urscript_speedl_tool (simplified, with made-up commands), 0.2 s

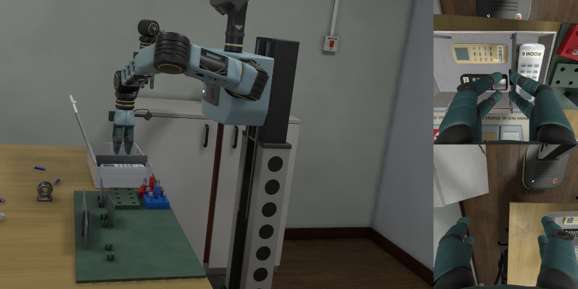R -271 254 2066, 0 100 0, 30 0 -96, 112, tips 19 -66 131, 19 66 131, -19 66 131, -19 -66 131. L -267 417 1595, 0 100 0, 32 1 -95, 10, tips 19 13 131, 19 -13 131, -19 -13 131, -19 13 131. Base. Camera 525, 2 23 97, 99 -10 0

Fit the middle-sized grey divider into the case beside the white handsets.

right: speedl(in_tool([0.000, 0.000, 0.000, 0.00, 0.00, 0.00]), a=5)
right: rq_move(0)
right: set_thumb([0.000, 0.000, 0.000])
right: set_index([0.000, 0.000, 0.000])
right: set_middle([0.000, 0.000, 0.000])
right: set_ring([0.000, 0.000, 0.000])
left: speedl(in_tool([-0.002, 0.003, 0.025, 0.00, 0.00, 0.00]), a=5)
left: rq_move(231)
left: set_thumb([0.000, 0.000, 0.000])
left: set_index([0.000, 0.000, 0.000])
left: set_middle([0.000, 0.000, 0.000])
left: set_ring([0.000, 0.000, 0.000])
set_base([0.000, 0.000, 0.00])
